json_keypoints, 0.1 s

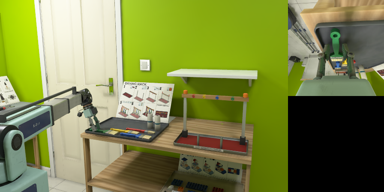R 807 123 829, 0 -38 -93, 100 0 0, 38. Base. Camera -462 -796 1337, 89 41 -19, 41 -91 -2
{"arm": {"points": [807.5, 168.6, 939.8, 778.6, 123.3, 828.7, 836.4, 123.5, 828.6]}, "base": [0.0, 0.0, 0.000]}

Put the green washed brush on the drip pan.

{"arm": {"points": [807.2, 167.4, 934.5, 778.7, 121.6, 823.5, 836.4, 121.8, 823.6]}, "base": [0.0, -0.1, 0.000]}
